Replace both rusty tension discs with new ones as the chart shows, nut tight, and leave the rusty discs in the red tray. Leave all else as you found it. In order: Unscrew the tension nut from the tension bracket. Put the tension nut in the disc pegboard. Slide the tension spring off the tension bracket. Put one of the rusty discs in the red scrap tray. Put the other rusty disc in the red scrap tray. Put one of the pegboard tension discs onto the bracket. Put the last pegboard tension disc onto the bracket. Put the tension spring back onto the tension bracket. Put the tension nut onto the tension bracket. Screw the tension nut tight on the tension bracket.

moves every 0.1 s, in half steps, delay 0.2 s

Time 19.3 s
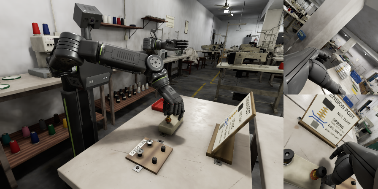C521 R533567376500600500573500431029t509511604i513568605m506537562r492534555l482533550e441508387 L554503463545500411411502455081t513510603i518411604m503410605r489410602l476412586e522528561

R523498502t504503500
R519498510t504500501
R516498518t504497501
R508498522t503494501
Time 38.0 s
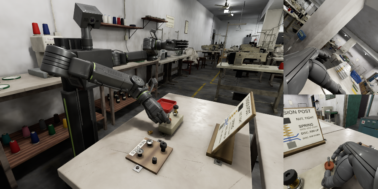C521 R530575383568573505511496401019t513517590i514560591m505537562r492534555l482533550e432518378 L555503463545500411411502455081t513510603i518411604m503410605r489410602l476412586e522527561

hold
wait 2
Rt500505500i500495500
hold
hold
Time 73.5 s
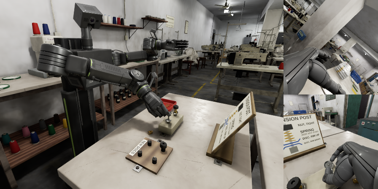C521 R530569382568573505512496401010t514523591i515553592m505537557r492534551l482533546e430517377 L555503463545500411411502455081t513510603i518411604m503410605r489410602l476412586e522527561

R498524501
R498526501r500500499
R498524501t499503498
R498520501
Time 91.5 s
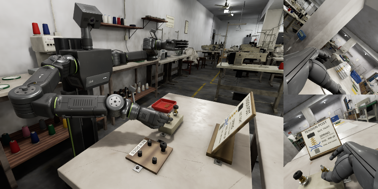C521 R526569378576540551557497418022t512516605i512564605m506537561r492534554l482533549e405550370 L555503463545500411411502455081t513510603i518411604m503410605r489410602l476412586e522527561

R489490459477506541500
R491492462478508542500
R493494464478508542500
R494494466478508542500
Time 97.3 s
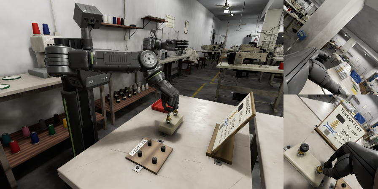C521 R530563383500600500590500456008t512525605i513553606m506538554r492535548l482535544e434517380 L555503463545500411411502455081t513510603i518411604m503410605r489410602l476412586e522528561

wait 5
R497498500
hold
hold
R497502500
R497504500500502500500
R497506500500514500500
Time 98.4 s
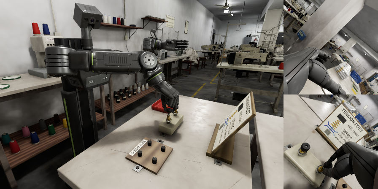C521 R530564383500600500590500456008t512525605i513553606m506538554r492535548l482535544e434518380 L555503463545500411411502455081t513510603i518411604m503410605r489410602l476412586e522528561

R497506500500526500500
R497506500500536500500
R498506501500540500500
R498506501500542500500
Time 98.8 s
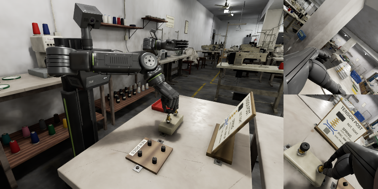C521 R530565383500600500587500451008t512525605i513553606m506538554r492535548l482535544e435518380 L555503463545500411411502455081t513510603i518411604m503410605r489410602l476412586e522528561

R498506501500540500500
R497504500500528500500
hold
hold
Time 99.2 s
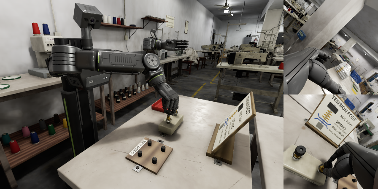C521 R530567383500600500573500432008t512525605i513553606m506538554r492535548l482535544e438517382 L555503463545500411411502455081t513510603i518411604m503410605r489410602l476412586e522528561

Rt502509497r500501500
hold
hold
Rt501505499i501495499
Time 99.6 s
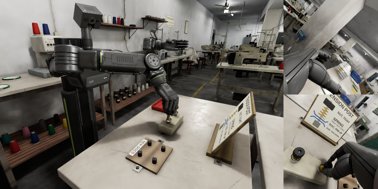C521 R530567383500600500569500427008t512525605i513553606m506538554r492535548l482535544e439517383 L555503463545500411411502455081t513510603i518411604m503410605r489410602l476412586e522528561

Rt499500500i500501500r500499500
Rt500499500
Rt500498500i500502500
Rt500498500i500502500
Rt500497500i500503500
Rt500493500i500507500m500500502r500500502l500500501
Rt500489500i500512500m500500505
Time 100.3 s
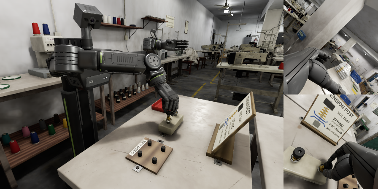C521 R530567383500600500569500427012t512522605i513556606m506538554r492535549l482535544e439517383 L555503463545500411411502455081t513510603i518411604m503410605r489410602l476412586e522528561

Rr500499505l501498503
Ri500506499m499500505l500499503
Rm499499504r500499504
Rl500500501
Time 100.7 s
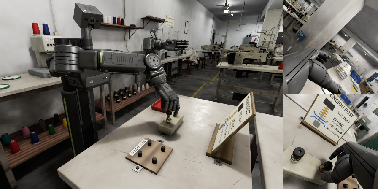C521 R530567383500600500569500427028t512512605i513567606m506538558r492534552l482534546e439517383 L555503463545500411411502455081t513510603i518411604m503410605r489410602l476412586e522528561

Rm500499502l501499502
Rr500500501l501499502
hold
Rl500500501
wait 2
R518500493499494498500
R537500484499488498500
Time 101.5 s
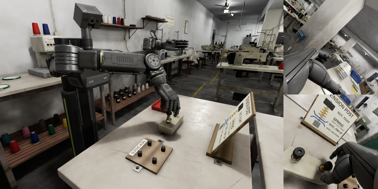C521 R530567383500600500569500427029t512511605i513568605m505536562r492533555l482533550e439517383 L555503463545500411411502455081t513510603i518411604m503410605r489410602l476412586e522528561

R542500482500488500500
R534500484
R521500482
R511500480t499506499
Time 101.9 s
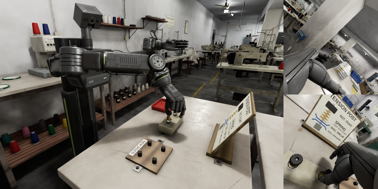C521 R536567381500600500572500431033t513507605i513568605m505536562r492533555l482533550e442518385 L555503463545500411411502455081t513510603i518411604m503410605r489410602l476412586e522528561

R502500475t498507499
R493500474t496507499
R483498475t494505500
R476500481t492501500
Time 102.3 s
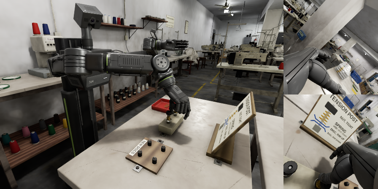C521 R538567378500600500573500431028t518511604i513568605m505536562r492533555l482533550e445519387 L555503464545500411411502455081t513510603i518411604m503410605r489410602l476412586e522528561

R471500491t492497500
R470500502t494493500
R475500514t497492500
R481500521t500492501
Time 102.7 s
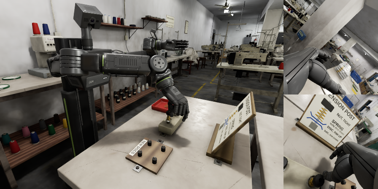C521 R535567375500600500573500431021t510518604i513568605m505536562r492533555l482533550e442519385 L555503463545500411411502455081t513510603i518411604m503410605r489410602l476412586e522527561

R492500525t502493501
R501498526t503494501
R511498522t505496500
R517498517t506499500
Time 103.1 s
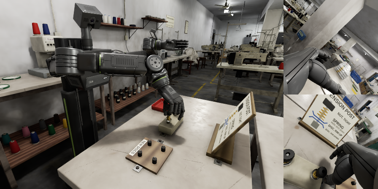C521 R533567378500600500573500432030t507510604i513568605m505536562r492533555l482533550e440519383 L554503463545500411411502455081t513510603i518411604m503410605r489410602l476412586e522528561

R519500507t507502500
R521500497t506505501
R518500487t504507501
R513498481t502508500
